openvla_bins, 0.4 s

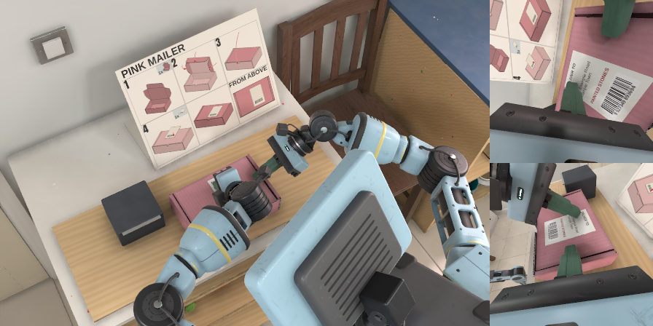R 35 33 1479, -76 60 25, -46 -76 46, 0. L -67 55 1459, -40 -14 91, 35 89 30, 0. Base. Camera 1355, 3 -53 -85

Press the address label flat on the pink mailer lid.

128 128 128 128 128 128 1 145 152 114 128 128 128 0 128 128 128
